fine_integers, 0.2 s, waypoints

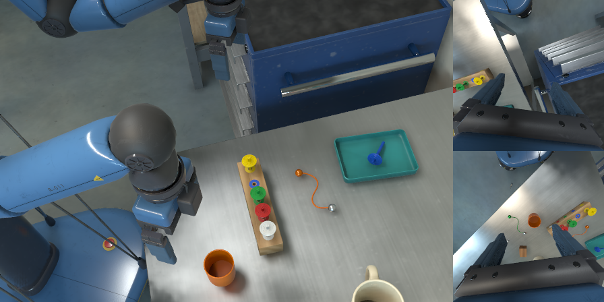R 568 -56 1071, 0 0 -100, 0 100 0, 94. L 517 342 1028, 0 0 -100, 0 100 0, 94. Base. Camera 803 -325 1728, -26 52 -82, 95 31 -10
56798,-5588,107083,-4,31405,-27,9400,51745,34226,102757,-6,31404,-27,9400,0,0,0

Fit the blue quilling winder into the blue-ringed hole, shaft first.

56939,-5797,106987,1,31418,-2,9400,51880,34026,102753,-1,31418,0,9400,302,4721,-1111
